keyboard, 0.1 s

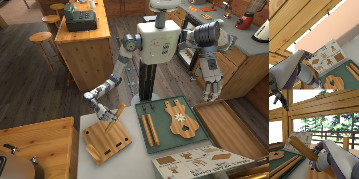R -132 740 405, 79 59 -17, 23 -54 -81, 26, tips 14 29 124, 22 72 126, 3 70 125, -10 41 66, -21 40 59. L 276 415 360, 0 100 0, -23 0 97, 96, tips 15 12 123, 21 -106 124, 4 -106 125, -13 -107 122, -28 -104 102. Base. Camera 916, 0 76 65, 100 1 0

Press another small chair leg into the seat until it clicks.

R> a18 r2 s3 i1 e4 l4 x15
